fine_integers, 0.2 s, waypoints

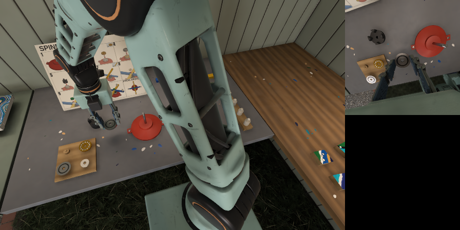R 401 251 122, 0 1 -100, 0 -100 -1, 49. Base. Camera -10 115 647, 57 -16 -81, -28 -96 0
40059,25132,12210,-31350,15,-18,4865,0,0,0

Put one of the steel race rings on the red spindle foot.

40446,20784,14090,-31396,27,35,3899,1,0,0
